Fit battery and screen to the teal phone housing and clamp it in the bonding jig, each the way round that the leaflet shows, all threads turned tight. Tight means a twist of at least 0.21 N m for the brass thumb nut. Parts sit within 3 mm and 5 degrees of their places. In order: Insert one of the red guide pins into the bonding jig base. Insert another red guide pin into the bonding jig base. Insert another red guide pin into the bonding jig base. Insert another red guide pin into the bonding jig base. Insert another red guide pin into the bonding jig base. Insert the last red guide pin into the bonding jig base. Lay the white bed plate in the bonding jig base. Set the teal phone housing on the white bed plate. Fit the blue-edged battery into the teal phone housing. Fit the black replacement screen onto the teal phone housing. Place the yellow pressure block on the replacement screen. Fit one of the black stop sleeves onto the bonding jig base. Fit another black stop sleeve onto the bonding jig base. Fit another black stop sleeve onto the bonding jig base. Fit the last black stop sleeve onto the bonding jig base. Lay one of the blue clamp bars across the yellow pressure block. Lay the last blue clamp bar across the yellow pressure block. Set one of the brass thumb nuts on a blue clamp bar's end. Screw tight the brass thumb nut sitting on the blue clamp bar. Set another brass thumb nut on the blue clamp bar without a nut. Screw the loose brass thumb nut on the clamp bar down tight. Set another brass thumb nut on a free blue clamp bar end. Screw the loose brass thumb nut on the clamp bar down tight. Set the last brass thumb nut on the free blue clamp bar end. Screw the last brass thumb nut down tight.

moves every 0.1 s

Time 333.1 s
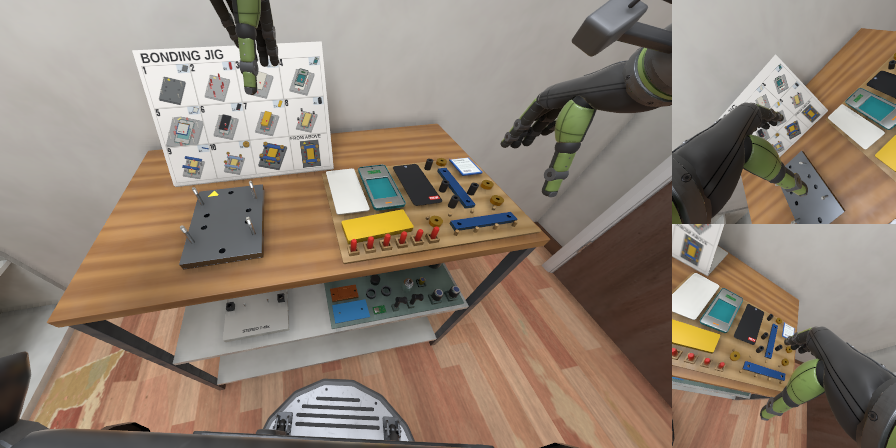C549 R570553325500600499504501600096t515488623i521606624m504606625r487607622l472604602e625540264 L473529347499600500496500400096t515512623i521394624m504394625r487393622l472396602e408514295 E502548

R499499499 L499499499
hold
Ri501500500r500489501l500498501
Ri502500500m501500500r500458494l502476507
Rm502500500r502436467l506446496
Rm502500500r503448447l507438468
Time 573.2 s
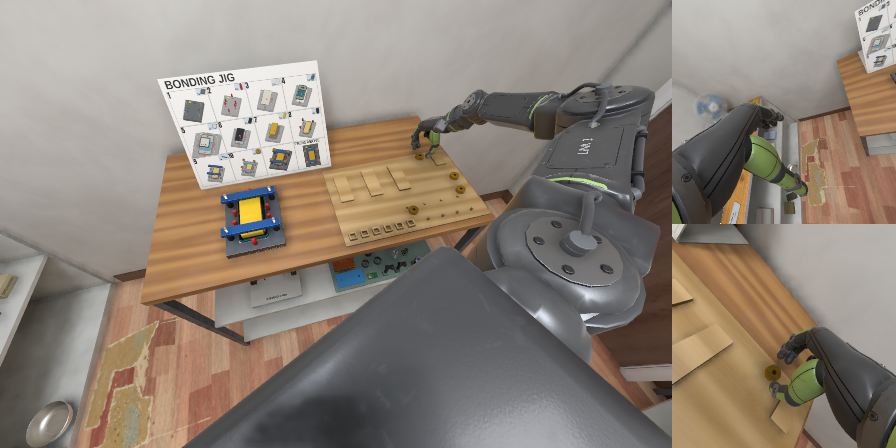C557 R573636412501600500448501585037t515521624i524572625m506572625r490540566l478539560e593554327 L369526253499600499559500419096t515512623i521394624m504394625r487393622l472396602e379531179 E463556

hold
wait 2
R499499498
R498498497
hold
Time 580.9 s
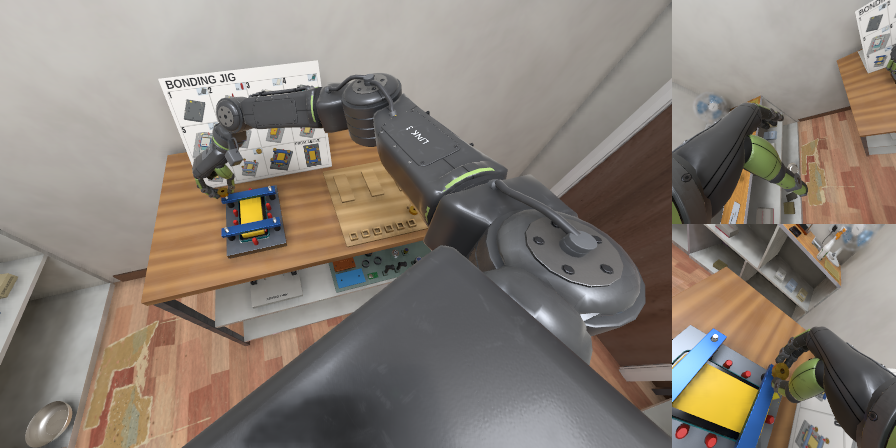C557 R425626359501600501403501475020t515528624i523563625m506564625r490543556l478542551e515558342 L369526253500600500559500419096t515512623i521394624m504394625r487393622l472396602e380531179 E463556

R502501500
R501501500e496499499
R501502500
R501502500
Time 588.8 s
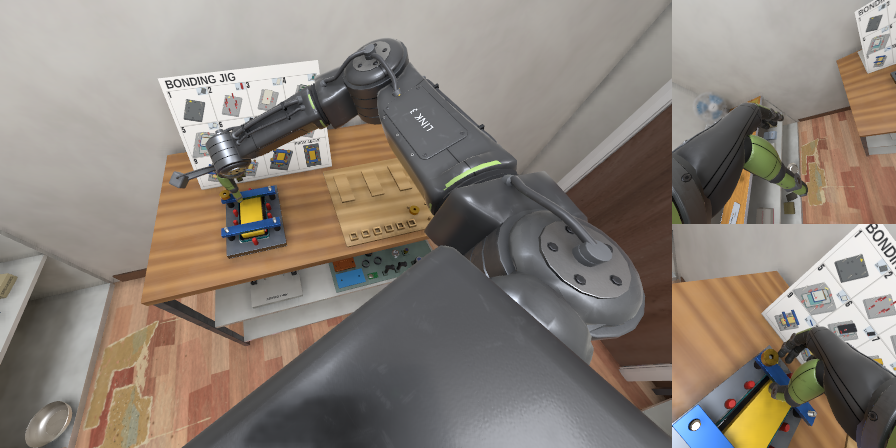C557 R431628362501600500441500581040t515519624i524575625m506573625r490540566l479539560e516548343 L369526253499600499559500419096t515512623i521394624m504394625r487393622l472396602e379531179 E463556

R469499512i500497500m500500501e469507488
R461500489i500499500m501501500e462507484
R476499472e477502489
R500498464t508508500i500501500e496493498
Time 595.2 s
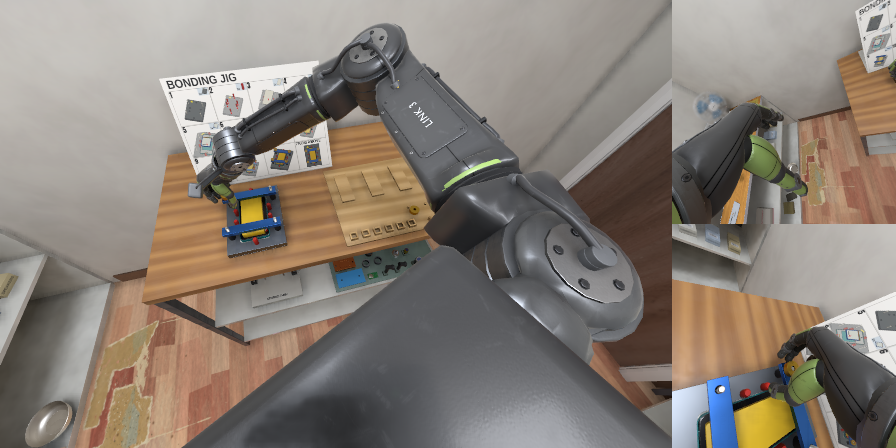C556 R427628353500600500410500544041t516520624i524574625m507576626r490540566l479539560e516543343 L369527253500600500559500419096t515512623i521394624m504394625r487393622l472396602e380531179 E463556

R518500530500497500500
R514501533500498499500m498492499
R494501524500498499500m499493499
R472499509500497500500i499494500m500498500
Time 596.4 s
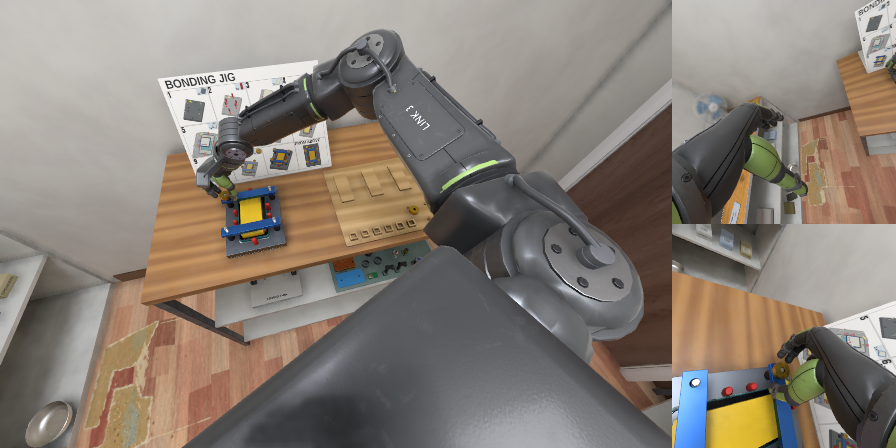C557 R425629358501600500406501534040t515520625i524574626m506574625r490540566l479539560e514545342 L369526253499600499559500419096t515512623i521394624m504394625r487393622l472396602e379531179 E463556

hold
hold
Rt500512500i500487500m500488500
hold
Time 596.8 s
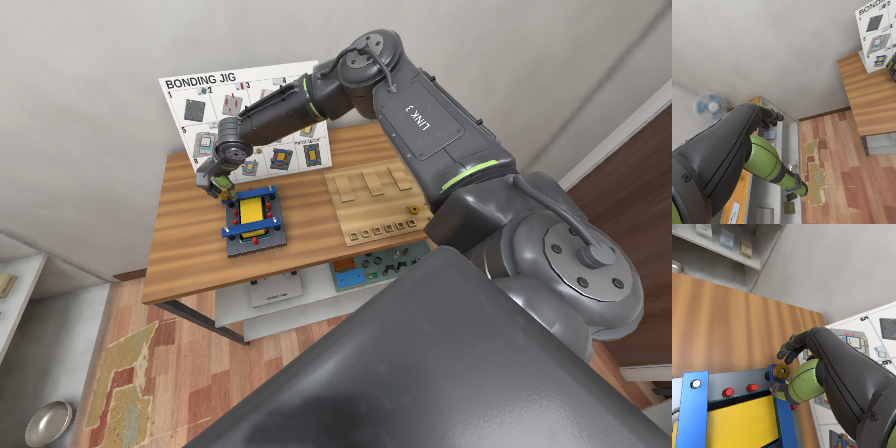C556 R425629359501600500406501534029t515525625i524569626m506569626r490540566l479539560e515545342 L369526253500600500559500419096t515512623i521394624m504394625r487393622l472396602e380531179 E463556

Rt500512500i500486500m500487500
Rt500502499m500499499
Rt501511497i499494498m500493497r500500499l500501499
Rt502524491i498489495m499488494r500500497l500500497
Rt503529489i497487494m499485494l501500497
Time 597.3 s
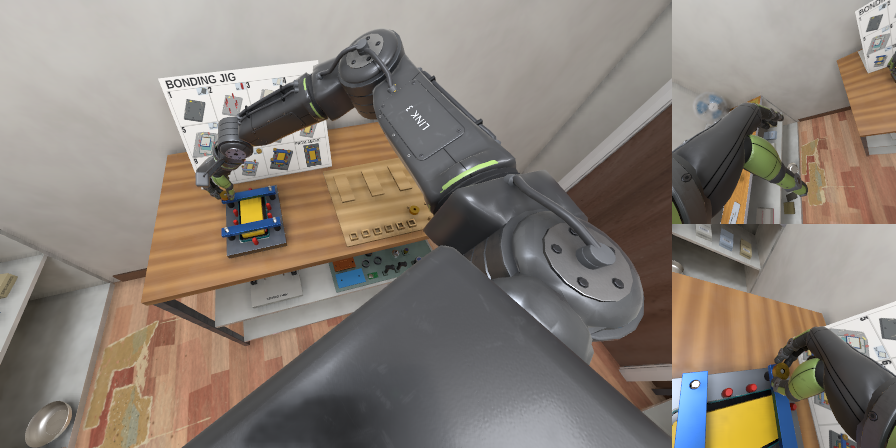C557 R425629359501600500406501534020t515529624i524562626m506565626r490540565l479539559e515545342 L369526253500600500559500419096t515512623i521394624m504394625r487393622l472396602e380531179 E463556

Rt502523492i498489496m499488495r500500497l501500497
R502499500500505500500m500488495r500500497l501501497
R502499500500515500500r500500497e497501499
R501499500500523500500r500500497l500500498
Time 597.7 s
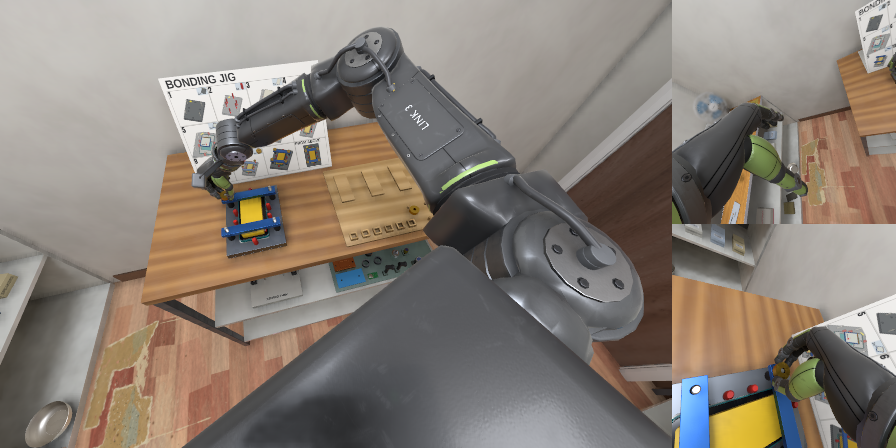C556 R425629358501600500410501543019t514530624i525562625m506566626r491540561l479540555e514545342 L369526253500600500559500419096t515512623i521394624m504394625r487393622l472396602e380531179 E463556

R501499500500526501500t504524491i497488496m500486495r500500497l500500498
R502498501501526501500t506528489i497487495m499484493l500500498
R503499502501526500500t506530487i497487495m499482492r500501498l500501498
R503499502500526500500
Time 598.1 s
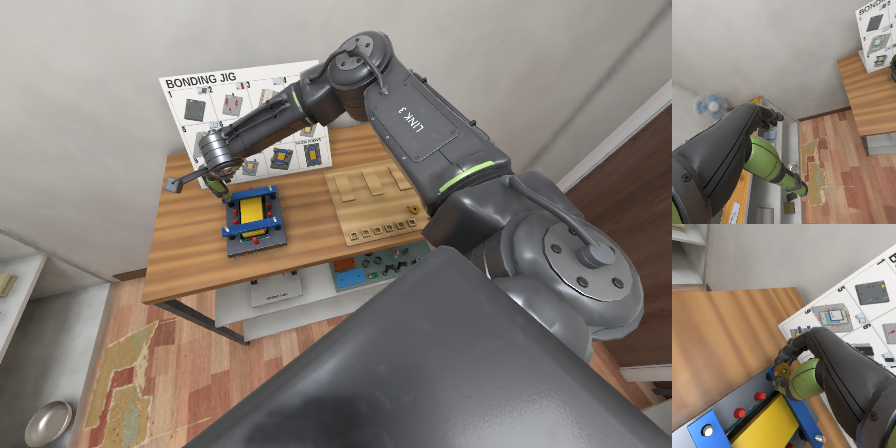C556 R425628358500600501432500573017t514531624i524560625m506567626r491540558l479540553e510545341 L369526253500600500559500419096t515512623i521394624m504394625r487393622l472396602e380531180 E463556

R504498502500526500500t505529488m499481491r499501498l500501499
R504498502500526500500r499501499l500501499
R504499502500526499500e485512493
R505499502500522499500
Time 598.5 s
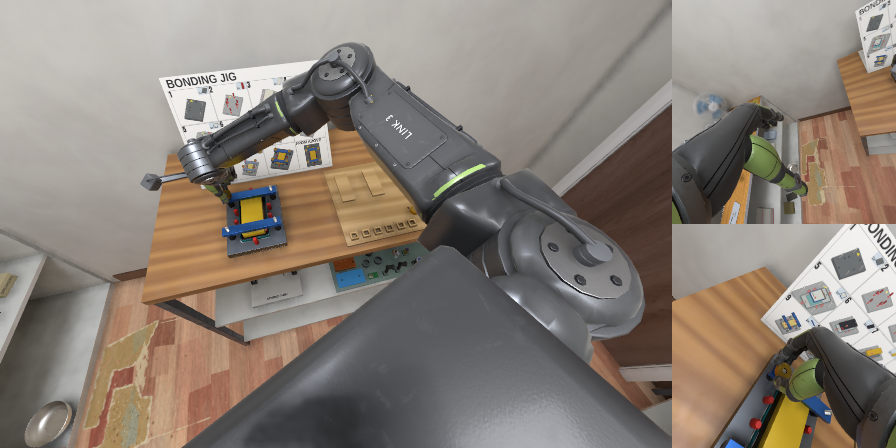C556 R425629358500600500459500591017t513532624i524559625m506567626r490541557l478541551e505548338 L370526253500600499559500419096t515512623i521394624m504394625r487393622l472396602e380531179 E463556

R506499502500516499500t508528488m499479491r500502499
R506499501500512500500
R506499501500510500500
R506499501499510499500
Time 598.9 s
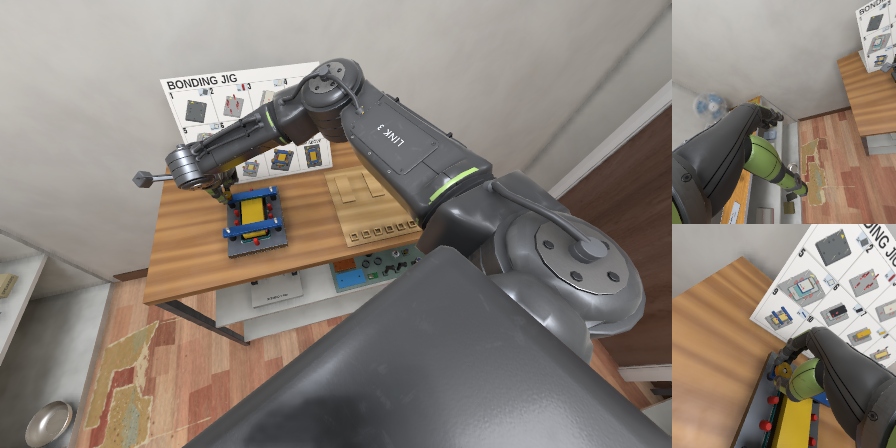C557 R424629358499600501480499598014t517534623i524558624m507568626r490543556l478541551e502551336 L370527253500600499559500419096t515512623i521394624m504394625r487393622l472396602e380531179 E463556

R507499501499510499500t504527489i497488496m498476490
R508499501500514499500t501525489m498476489
R509499500500520499500t496520491i498488496m499480492
R510500497499524499500m499481492
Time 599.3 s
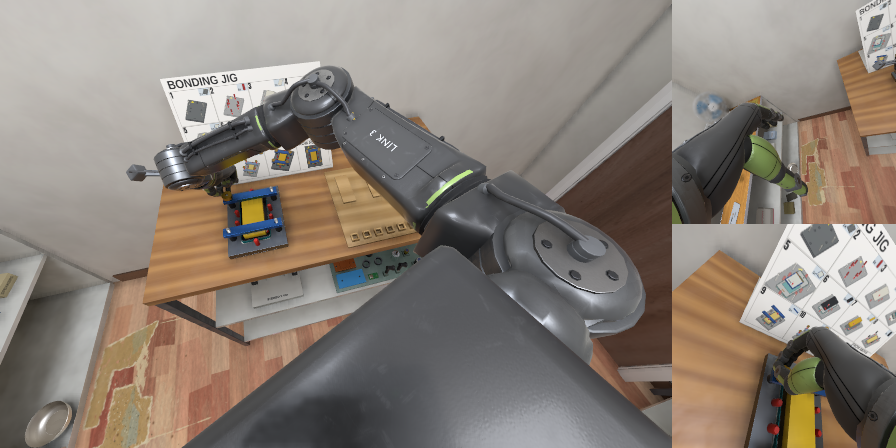C557 R424629359499600501500499600000t525549618i523555624m507565626r490543556l478541551e498553333 L370527253500600499559500419096t515512623i521394624m504394625r487393622l472396602e381531178 E463556

R510500496499526499500t494511495
R510501496498521498500t493510496m498481492
R508501495498511498500t492508497i497490496m499483493
Rt492505498i498493497m499485494e494500495
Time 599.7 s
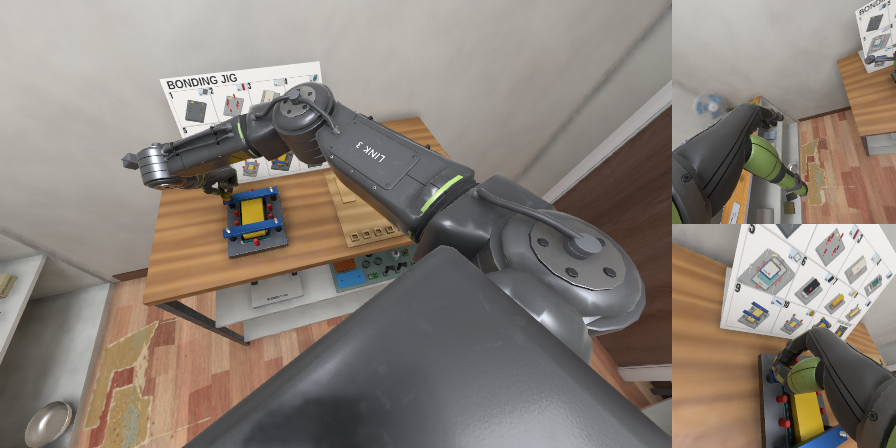C557 R425629359499600501526499596000t526548619i524555624m508565626r490543556l478541551e492555328 L370527252500600499559500419096t515512623i521394624m504394625r487393622l472396602e381531178 E463556

R509502495t491501500i498495498m498486495
Rt491498501i499496499m498488496
Rt490496502i499497499m499489496
R503498498500500500500
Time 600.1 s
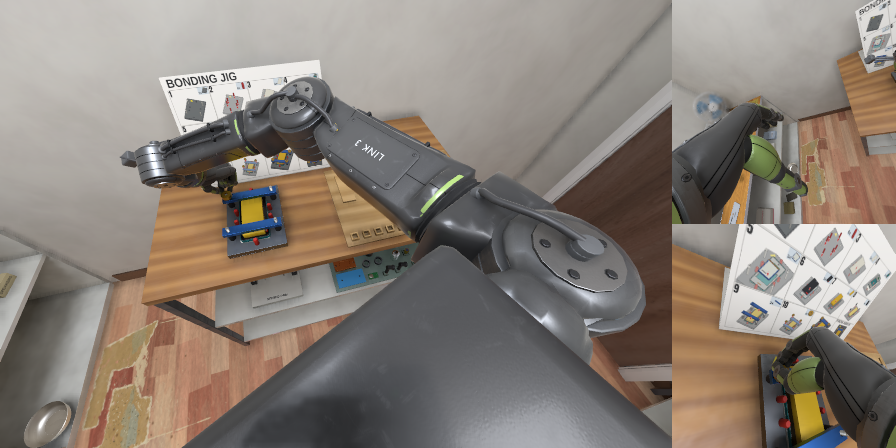C557 R425628359499600502527499596000t526548619i524555625m507565627r490543556l478541551e492553328 L370526252500600499559500419096t515512623i521394624m504394625r487393622l472396602e381531178 E463556

hold
R503499497t491499501m499489496
hold
hold
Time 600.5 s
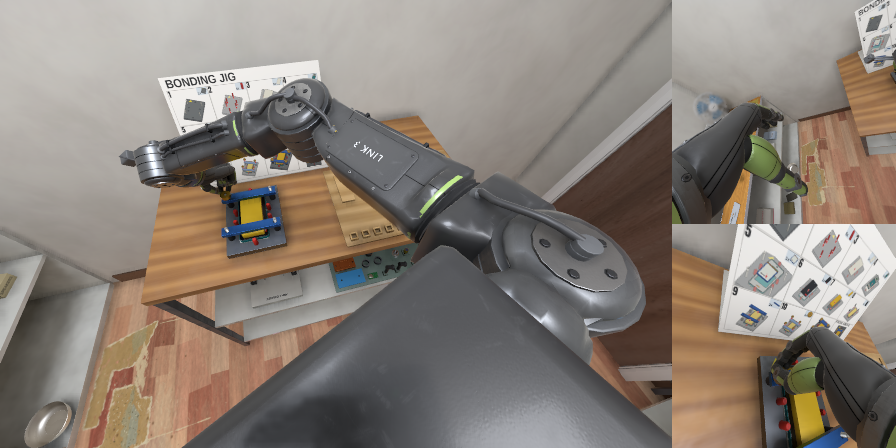C557 R424627360499600503527498596000t525545621i523553624m507562627r490543556l478541551e490554328 L370526253499600499559500419096t515512623i521394624m504394625r487393622l472396602e380531179 E463556

R502499499500500500500
Rt491500500i500499500
R502499498t492501499i499498500
hold
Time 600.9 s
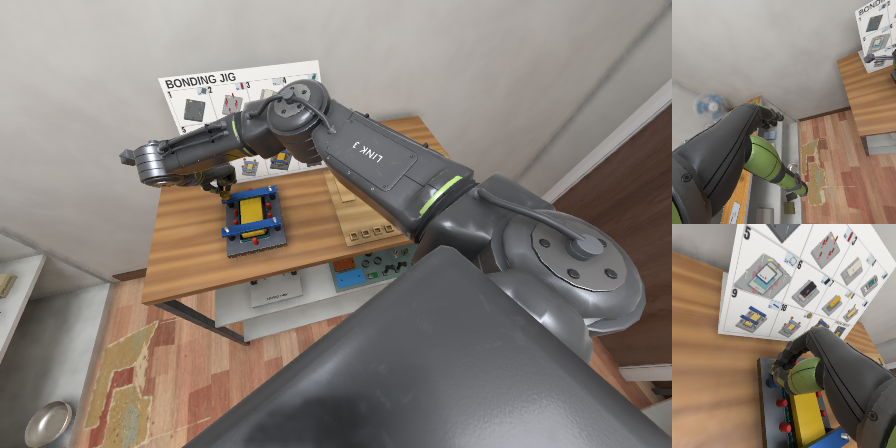C557 R423627361498600504528497596000t523543622i523554625m507560626r490543556l478541551e490554328 L370526253500600500559500419096t515512623i521394624m504394625r487393622l472396602e380531179 E463556

R502499499500500500500i499498499
R502499499m499492497
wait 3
Rt494500499i500501500m500497498r500500501l500500501
Rt493489501i501511501m500506499r500497503
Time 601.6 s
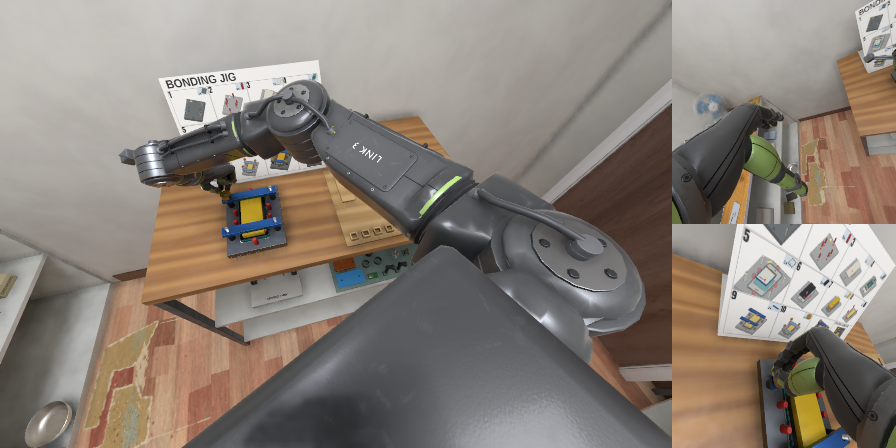C557 R423627362498600505528496596000t522542622i523554624m506558625r490543556l478541551e490554328 L369526253500600499559500419096t515512623i521394624m504394625r487393622l472396602e380531179 E463556

Rt493479502i502518501m500512499r500497506l500499505
Rt493477503i501518501m500514500r500499505l501498507
Rt492476503i500512500m500512501r500500504
Rt494484501m500506501r500500502
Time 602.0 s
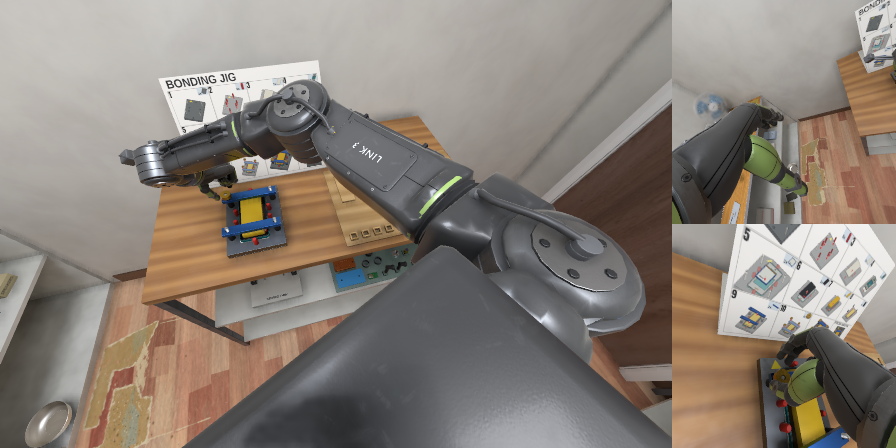C556 R423627361498600504528496596037t516520624i524573626m506572625r490541562l479540558e490554328 L369526253500600500559500419096t515512623i521394624m504394625r487393622l472396602e380531179 E463556

Rt499496500r500500502l500500502
R501500500499499500500t501503500r500500502
R503501497497484498500r500500502
R507503493497462497500r500500502
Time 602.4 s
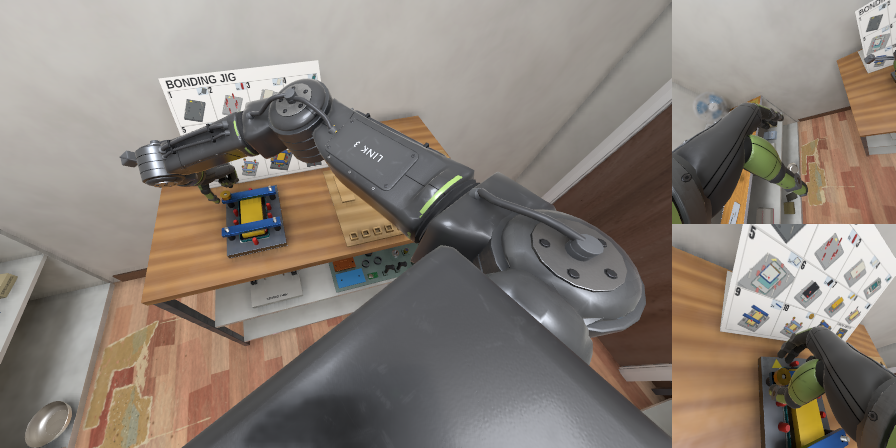C556 R423627361499600503525498597043t514517624i524575625m506574625r490540564l479539559e492554330 L369526253500600499559500419096t515512623i521394624m504394625r487393622l472396602e380531179 E463556

R508503493499450498500e541487529
R506501496499447500500e541488524
R502499498499447500500e538493519
R501499499500448500500
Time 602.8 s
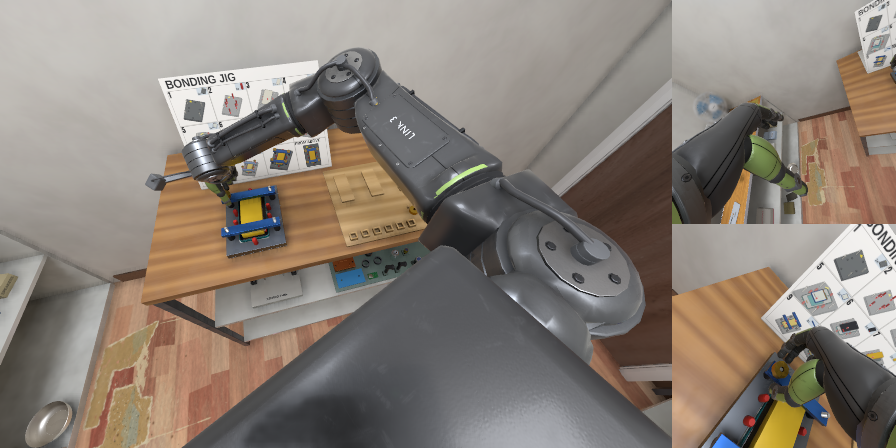C556 R425629359501600500446501584041t515519624i524575625m506574625r490540566l479540560e508549340 L369526253499600500559500419096t515512623i521394624m504394625r487393622l472396602e379531179 E463556

R500498499500462501500e520497508
R500497500500483501500
R500497500500496501500
hold
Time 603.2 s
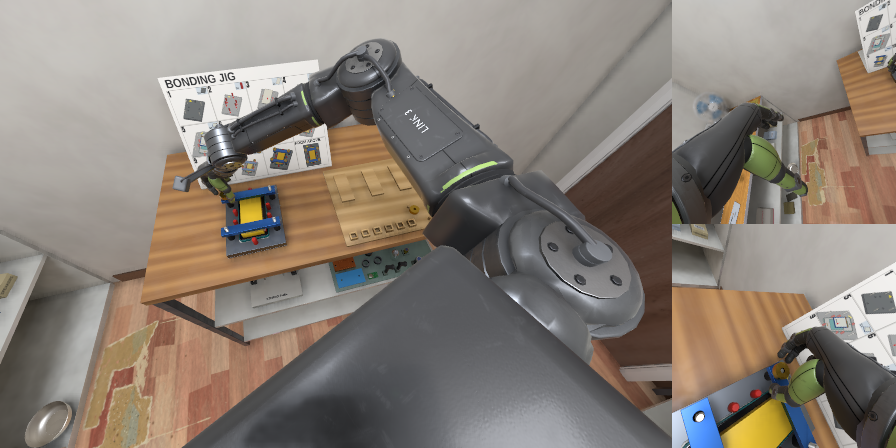C557 R425628358501600501420500560041t515519624i524575625m506574625r490540566l479540560e514547342 L369526253500600499559500419096t515512623i521394624m504394625r487393622l472396602e380531179 E463556

Rt500501500i500499500m500498500
R502500500t500512500i500488500m500488500
R502501501m500488500
Rt500511500i500488500m500487500
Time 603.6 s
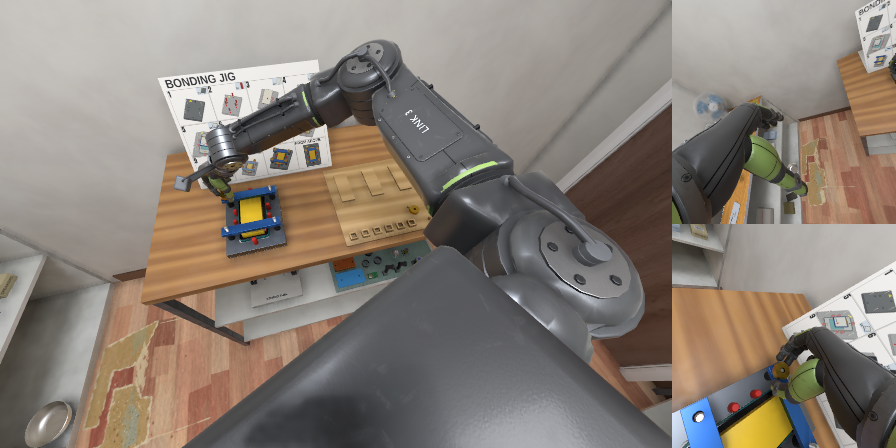C556 R425628359500600501420500561025t515527624i524566626m506567626r490540566l479540560e514548342 L369526253500600500559500419096t515512623i521394624m504394625r487393622l472396602e379531179 E463556

Rt500499500i500500499m500499499
R502499499500506500500t501511496i499496498m500494496r500500498l500500498
R502500499500515500500t503524491i498491496m499489493r500500497
R502499499500521500500t503530488i498486496m499485493l501500497
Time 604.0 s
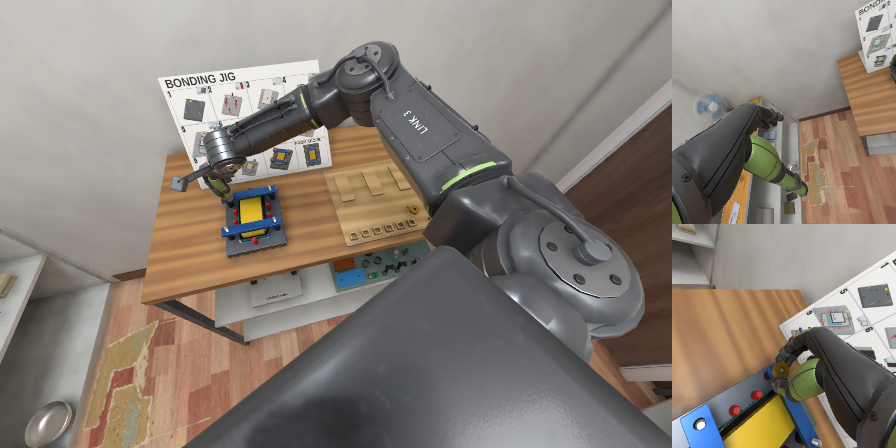C557 R425629359500600500425500566021t515529624i524565625m506565625r490540565l478540559e513548342 L369526253500600499559500419096t515512623i521394624m504394625r487393622l472396602e380531179 E463556

R501498500500523500500t503523492i498489497m499487495r500500497
R501498500500523500500t504520493r500500497l501501498
R502498500500523500500t507523492i498489497m500485495l501500498e482500492
R503499500500523500500t510527490i498488496m500483493r500500497l500500498
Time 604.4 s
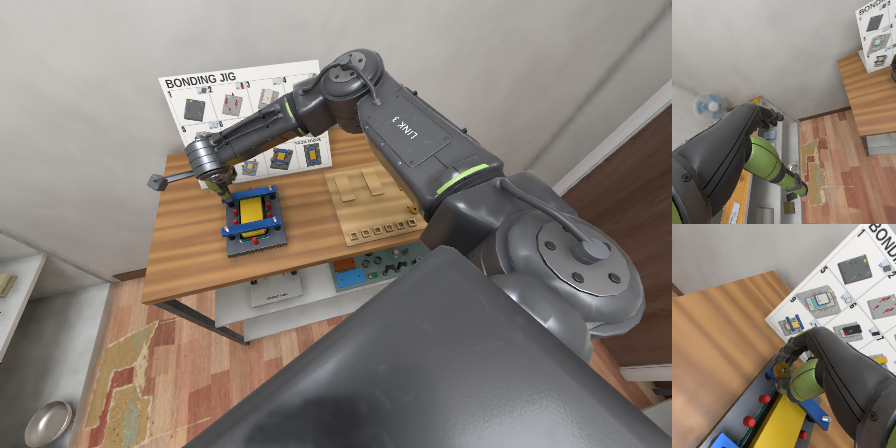C556 R425629359500600500450500587019t510530623i524563625m506566625r490540561l479540556e507549339 L369526253500600500559500419096t515512623i521394624m504394625r487393622l472396602e380531179 E463556

R503499500500523500500t512528489i497487496l500500498
R503499500500520499500m499481492r500501497l500500498
R504499500500514499500t514528489l500501498
R502499500500497501500i497488495r500501498l500501498
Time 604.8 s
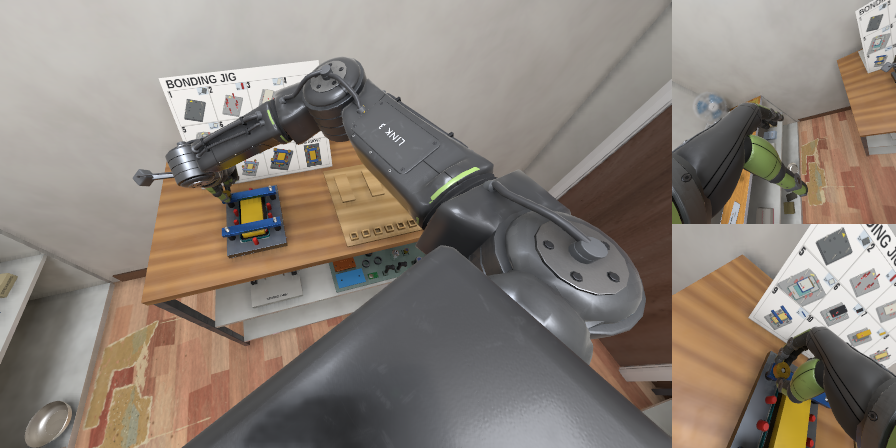C557 R425629359500600501479500598018t508531623i524562625m507566626r490541558l479540553e502551336 L369526253500600499559500419096t515512623i521394624m504394625r487393622l472396602e380531179 E463556

hold
Rt516529488r499501498l500501498
hold
hold
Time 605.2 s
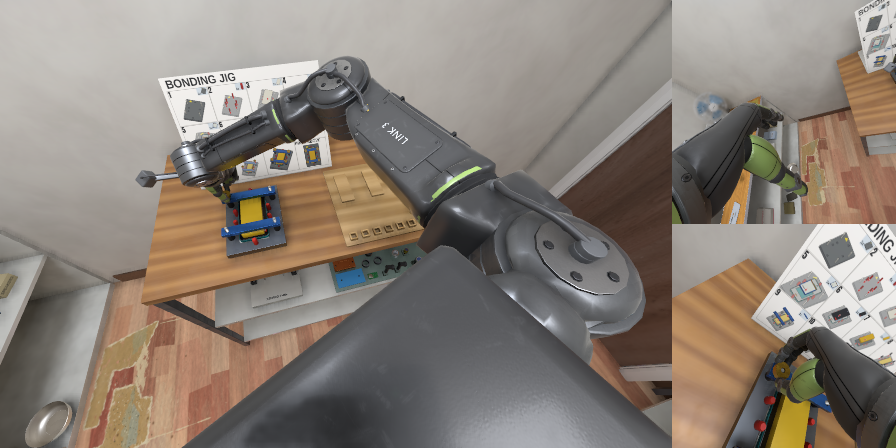C557 R425629359499600500472499596019t510530623i524562625m507566626r490542556l478542551e503551337 L369526253499600500559500419096t515512623i521394624m504394625r487393622l472396602e380531179 E463556

Rt511521493i498491497m499487495r500501500
Rt503506499i499497500m500496499r500500501
Rt500499500i500501500m500501500l500500501
Rt500497500i500503500m500503500
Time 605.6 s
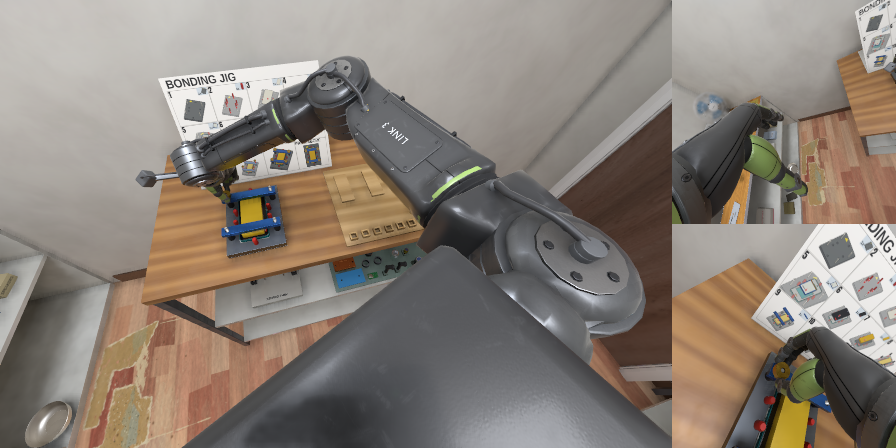C556 R425629359499600500472499596021t509529624i525563625m507567626r490542556l478542551e503551338 L369526253500600500559500419096t515512623i521394624m504394625r487393622l472396602e380531179 E463556

R502499499t501494500i500506500m500505500
Rt504491500i500510500m499508499r500500502l501498503
Rt505493500i499510500m499505499r500498506l500499503
Rt504496500i499505500r500499506l501498505
